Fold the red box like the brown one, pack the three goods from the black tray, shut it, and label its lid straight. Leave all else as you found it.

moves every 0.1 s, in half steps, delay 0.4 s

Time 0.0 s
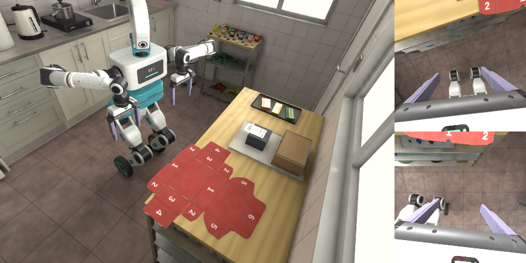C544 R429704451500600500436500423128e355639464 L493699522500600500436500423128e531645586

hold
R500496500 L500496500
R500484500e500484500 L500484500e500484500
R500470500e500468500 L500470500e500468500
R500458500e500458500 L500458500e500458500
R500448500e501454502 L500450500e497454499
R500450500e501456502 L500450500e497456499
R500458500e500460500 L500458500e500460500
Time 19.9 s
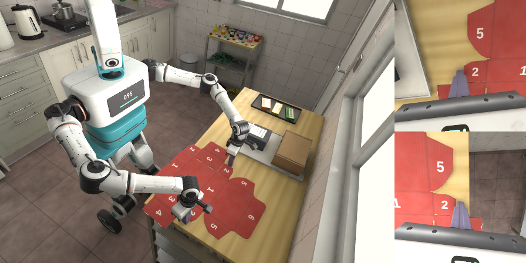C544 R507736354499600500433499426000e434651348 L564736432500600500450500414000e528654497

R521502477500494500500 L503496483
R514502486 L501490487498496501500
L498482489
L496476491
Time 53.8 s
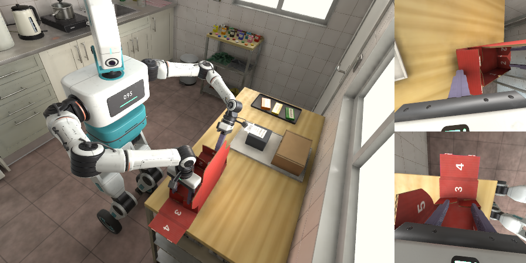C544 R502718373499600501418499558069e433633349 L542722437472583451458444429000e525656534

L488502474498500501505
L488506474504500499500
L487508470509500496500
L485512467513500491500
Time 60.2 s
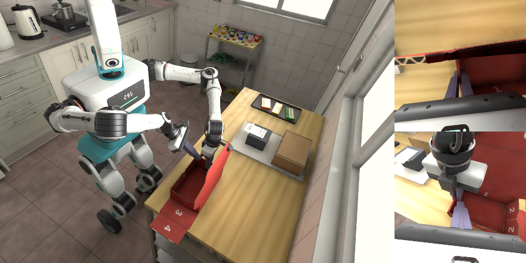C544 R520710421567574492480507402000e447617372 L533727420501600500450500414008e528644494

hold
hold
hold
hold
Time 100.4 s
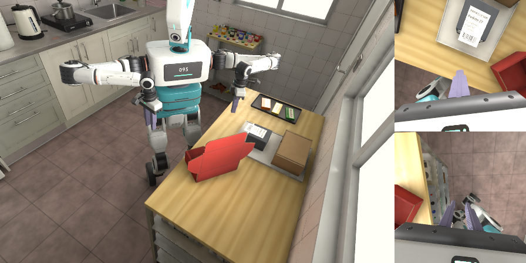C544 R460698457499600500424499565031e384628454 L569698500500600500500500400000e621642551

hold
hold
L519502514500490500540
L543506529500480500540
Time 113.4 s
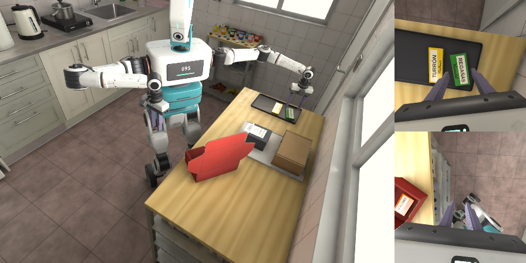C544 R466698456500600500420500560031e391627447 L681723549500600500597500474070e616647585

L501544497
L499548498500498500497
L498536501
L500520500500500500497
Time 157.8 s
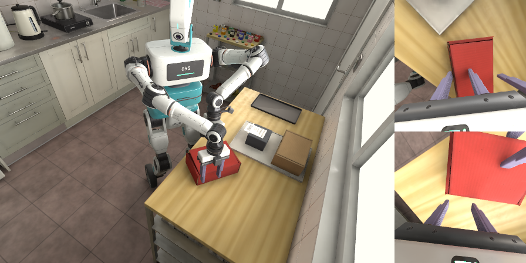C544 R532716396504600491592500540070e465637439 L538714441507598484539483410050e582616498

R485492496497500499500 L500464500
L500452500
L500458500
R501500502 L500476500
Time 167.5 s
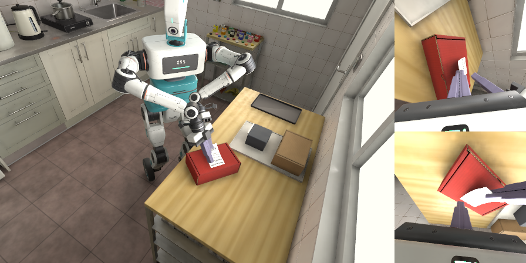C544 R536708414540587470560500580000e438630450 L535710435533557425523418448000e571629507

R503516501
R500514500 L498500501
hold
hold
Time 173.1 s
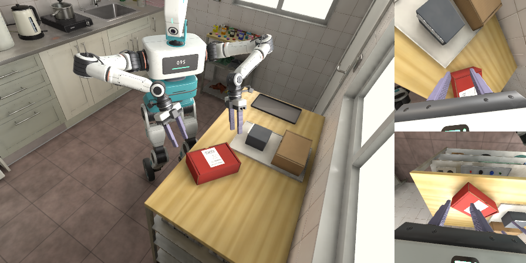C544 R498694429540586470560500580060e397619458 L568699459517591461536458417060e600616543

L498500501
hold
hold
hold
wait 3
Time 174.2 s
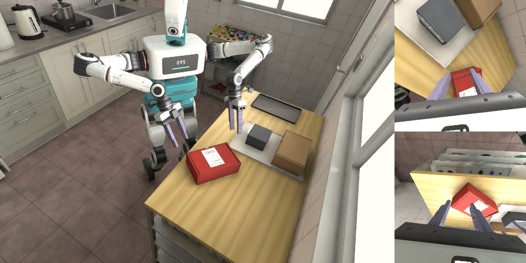C544 R498694429540586470560500580060e398619458 L568699459517591461536458417060e600616543

hold
hold
hold
hold
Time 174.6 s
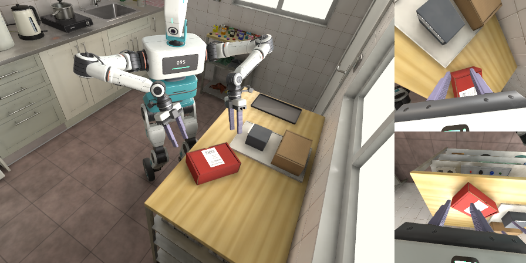C544 R498694429540586470560500580060e398619458 L568699459517591461536458417060e600616543

done
